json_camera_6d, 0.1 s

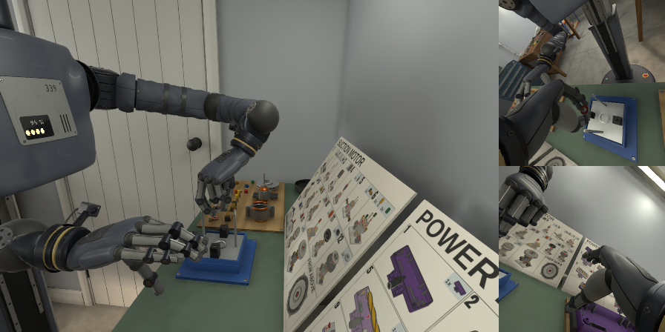R -108 150 369, 77 60 19, 63 -71 -32, 96, tips 15 -12 123, 21 106 124, 4 106 125, -13 107 122, -28 104 102. L -71 92 549, 0 96 28, 87 -13 47, 14, tips 15 -32 124, 24 -62 125, 6 -61 125, -10 -41 57, -21 -41 52. Base. Camera 372, -1 -96 -28
{"right": {"position": [-0.108, 0.150, 0.369], "rotation": [0.057, -0.367, 0.929, 0.631, -0.707, -0.318], "gripper": 0.096, "thumb": [0.015, -0.012, 0.123], "index": [0.021, 0.106, 0.124], "middle": [0.004, 0.106, 0.125], "ring": [-0.013, 0.107, 0.122], "little": [-0.028, 0.104, 0.102]}, "left": {"position": [-0.071, 0.092, 0.549], "rotation": [-0.488, -0.243, 0.838, 0.873, -0.131, 0.470], "gripper": 0.014, "thumb": [0.015, -0.032, 0.124], "index": [0.024, -0.062, 0.125], "middle": [0.006, -0.061, 0.125], "ring": [-0.010, -0.041, 0.057], "little": [-0.021, -0.041, 0.052]}, "base": [0.000, 0.000, 0.000]}

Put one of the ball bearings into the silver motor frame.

{"right": {"position": [-0.108, 0.151, 0.369], "rotation": [0.058, -0.366, 0.929, 0.632, -0.707, -0.318], "gripper": 0.096, "thumb": [0.015, -0.012, 0.123], "index": [0.021, 0.106, 0.124], "middle": [0.004, 0.106, 0.125], "ring": [-0.013, 0.107, 0.122], "little": [-0.028, 0.104, 0.102]}, "left": {"position": [-0.070, 0.126, 0.567], "rotation": [-0.593, -0.222, 0.774, 0.805, -0.159, 0.571], "gripper": 0.000, "thumb": [0.016, -0.040, 0.122], "index": [0.023, -0.057, 0.124], "middle": [0.006, -0.058, 0.124], "ring": [-0.010, -0.042, 0.056], "little": [-0.021, -0.041, 0.051]}, "base": [0.000, 0.000, -0.001]}
